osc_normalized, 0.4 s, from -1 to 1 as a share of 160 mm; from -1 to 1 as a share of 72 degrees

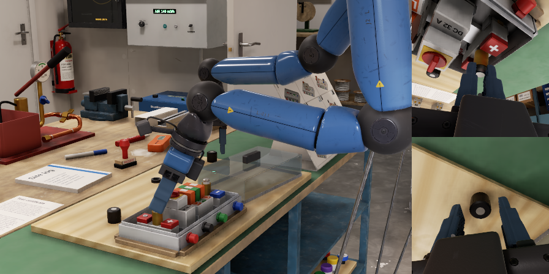R 603 -238 53, 0 1 -100, -81 -59 0, 49. L 420 288 97, 39 18 -90, -41 91 0, 13. Base. Camera -200 1155 498, 49 -83 -25, -86 -51 -1

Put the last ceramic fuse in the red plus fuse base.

[0.001, 0.001, -0.080, 0.000, 0.000, 0.000, -0.03, 0.000, 0.000, 0.000, 0.000, 0.000, 0.000, 1.00, 0.000, 0.000, 0.000]
